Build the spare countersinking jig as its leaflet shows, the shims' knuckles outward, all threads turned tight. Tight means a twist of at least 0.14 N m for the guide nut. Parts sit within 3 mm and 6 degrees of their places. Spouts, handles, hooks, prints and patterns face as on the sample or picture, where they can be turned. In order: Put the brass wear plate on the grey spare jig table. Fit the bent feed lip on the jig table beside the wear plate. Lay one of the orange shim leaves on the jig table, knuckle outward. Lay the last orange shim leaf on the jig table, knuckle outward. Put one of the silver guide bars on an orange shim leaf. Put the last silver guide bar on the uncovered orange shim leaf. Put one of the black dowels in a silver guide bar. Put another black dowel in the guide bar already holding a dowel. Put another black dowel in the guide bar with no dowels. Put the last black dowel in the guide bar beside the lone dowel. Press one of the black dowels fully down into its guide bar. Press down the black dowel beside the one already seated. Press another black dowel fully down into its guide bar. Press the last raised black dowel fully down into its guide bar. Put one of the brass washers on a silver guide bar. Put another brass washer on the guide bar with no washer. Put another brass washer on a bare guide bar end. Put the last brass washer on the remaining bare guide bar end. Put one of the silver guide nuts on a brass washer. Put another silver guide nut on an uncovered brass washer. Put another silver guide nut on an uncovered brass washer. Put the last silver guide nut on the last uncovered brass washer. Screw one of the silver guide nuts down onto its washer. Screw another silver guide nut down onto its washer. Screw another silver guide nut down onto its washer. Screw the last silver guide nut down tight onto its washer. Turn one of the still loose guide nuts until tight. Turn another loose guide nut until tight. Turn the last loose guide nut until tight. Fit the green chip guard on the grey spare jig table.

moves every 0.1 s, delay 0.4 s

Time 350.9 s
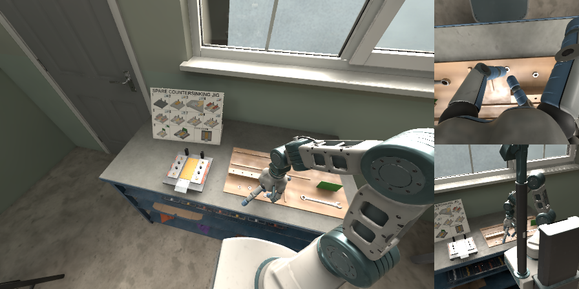C548 R555670333500600500453500588008t500486658i624500638m500514657r376500638e575551289

hold
R500500500t500505500m500495500
hold
Rt500506500
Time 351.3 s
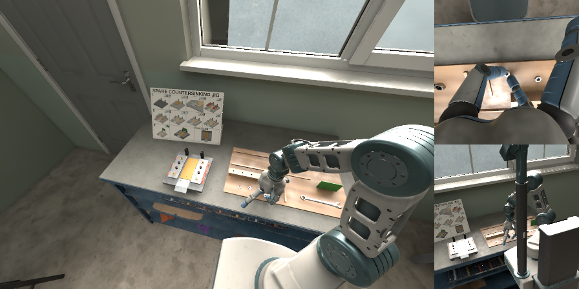C548 R555674333500600500453500588008t500486658i624500638m500514657r376500638e574552291

Rt500501500m500495500
Rt500505498m500494497
Rt500513492i497500503m500481489r503500503
Rt500521486i494500505m500471479r505500505
Rt500522485i493500506m500469476r507500506
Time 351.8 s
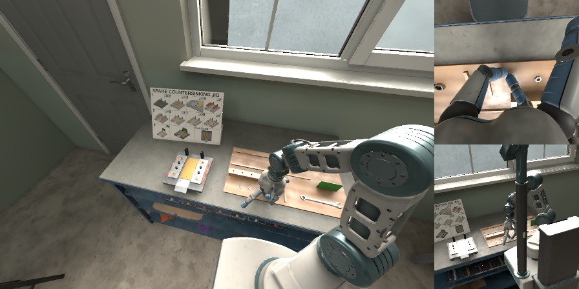C548 R555673333500600500453500588000t500491658i624500638m500510658r376500638e574552291

Ri493500505r507500505
Ri493500505r507500505
Ri493500505r507500505
Ri493500505r507500505
Ri493500505r507500505
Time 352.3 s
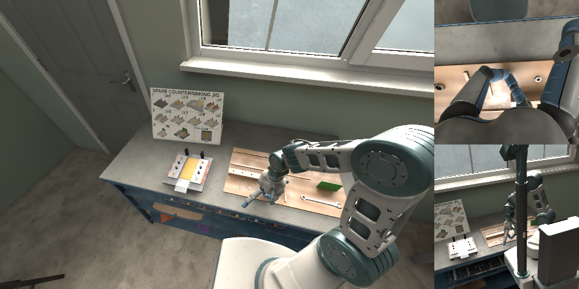C548 R555673333500600500453500588000t500494656i620500642m500507657r380500642e574552291

R500499500i493500504r507500505
R498493501i493500504r507500504
R494485503i492500504r508500504
R482483508
